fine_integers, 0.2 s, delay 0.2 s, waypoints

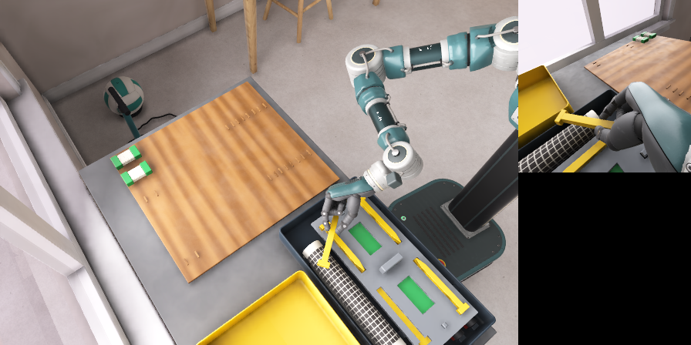R 615 -36 105, 53 49 -70, 68 -73 0, 2, tips 15 35 124, 16 60 125, 7 45 63, -10 41 57, -22 41 51. Base. Camera 919 213 1005, -21 -45 -87, -88 46 -3
61549,-3623,10481,-24711,-9795,-10478,178,1506,3543,12372,1560,5983,12509,695,4460,6313,-1011,4128,5658,-2163,4123,5115,0,0,0

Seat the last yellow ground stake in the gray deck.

59956,6326,10468,-20609,-14826,-8730,0,1585,4333,12159,1644,5164,12257,693,4476,6289,-1011,4328,5558,-2117,4071,5115,6,81,1
